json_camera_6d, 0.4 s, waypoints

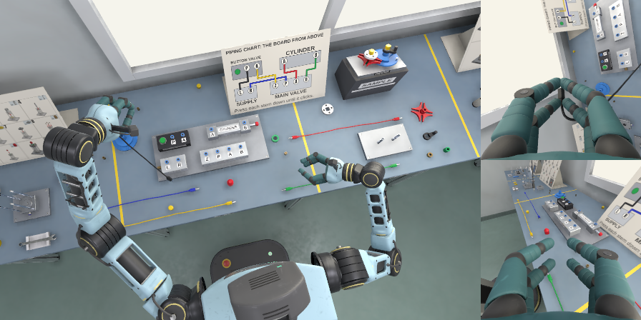R 223 27 1131, -86 -9 50, 25 -93 27, 17, tips 19 -17 131, 19 17 131, -19 17 131, -19 -17 131. L -293 -127 817, 15 -47 87, -9 87 48, 0, tips 19 5 131, 19 -6 131, -19 -7 132, -19 10 132. Base. Camera 1302, 0 -28 -96
{"right": {"position": [0.223, 0.027, 1.131], "rotation": [-0.440, -0.360, -0.823, 0.252, -0.929, 0.271], "gripper": 0.017, "thumb": [0.019, -0.017, 0.131], "index": [0.019, 0.017, 0.131], "middle": [-0.019, 0.017, 0.131], "ring": [-0.019, -0.017, 0.131]}, "left": {"position": [-0.293, -0.127, 0.817], "rotation": [0.984, 0.152, -0.092, -0.090, 0.872, 0.481], "gripper": 0.000, "thumb": [0.019, 0.005, 0.131], "index": [0.019, -0.006, 0.131], "middle": [-0.019, -0.007, 0.132], "ring": [-0.019, 0.010, 0.132]}, "base": [0.000, 0.000, 0.000]}

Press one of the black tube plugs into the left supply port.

{"right": {"position": [0.224, 0.030, 1.129], "rotation": [-0.440, -0.358, -0.824, 0.251, -0.929, 0.270], "gripper": 0.018, "thumb": [0.019, -0.017, 0.131], "index": [0.019, 0.017, 0.131], "middle": [-0.019, 0.017, 0.131], "ring": [-0.019, -0.017, 0.131]}, "left": {"position": [-0.292, -0.123, 0.813], "rotation": [0.984, 0.153, -0.090, -0.091, 0.870, 0.484], "gripper": 0.000, "thumb": [0.019, -0.004, 0.127], "index": [0.019, 0.008, 0.125], "middle": [-0.019, 0.007, 0.125], "ring": [-0.019, -0.006, 0.125]}, "base": [0.000, 0.000, 0.000]}
